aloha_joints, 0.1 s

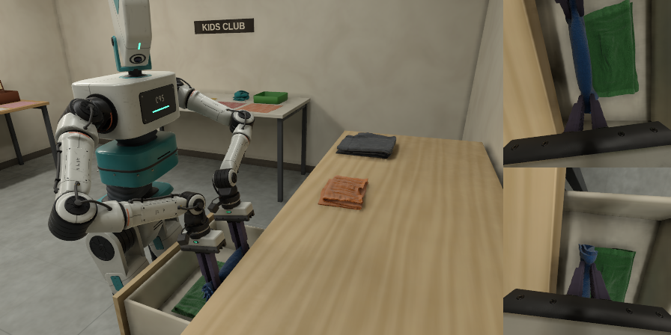R joints 43 51 -78 112 42 -75 -18, 397 -227 746, 19 -3 -98, -97 13 -19, 14. L joints 69 4 -108 84 -122 68 -6, 423 -41 745, 20 -3 -98, -97 12 -20, 14. Torso joints 401. Base. Camera 782 -989 1436, -29 88 -36, 95 30 -3
[1.207, 0.070, -1.880, 1.466, -2.131, 1.188, -0.104, 0.11, 0.746, 0.887, -1.353, 1.956, 0.742, -1.301, -0.313, 0.11, 0.401, 0.000, 0.000, 0.000]

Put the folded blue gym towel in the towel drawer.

[1.187, 0.066, -1.888, 1.468, -2.120, 1.196, -0.100, 0.07, 0.725, 0.887, -1.363, 1.962, 0.741, -1.300, -0.303, 0.07, 0.401, 0.000, 0.000, 0.000]
